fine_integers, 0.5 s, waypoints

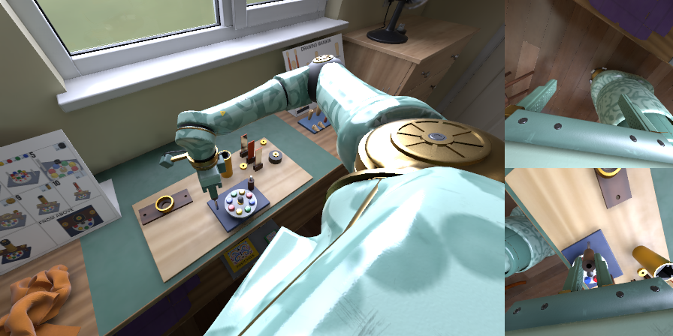R 415 -247 858, 0 0 -100, 85 -53 0, 21. L 243 297 673, 0 0 -100, 0 -100 0, 110. Base. Head -52 49. Camera 131 -62 1326, 40 -52 -76, -79 -61 0
41498,-24665,85751,-27435,-15287,21,2061,24343,29710,67272,-31414,0,10,11000,0,0,0,-9156,8625

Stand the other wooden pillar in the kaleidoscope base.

41505,-24633,82435,-27489,-15188,22,1082,24341,29704,67273,-31415,0,6,11000,-5,-4,-3,-9154,8625
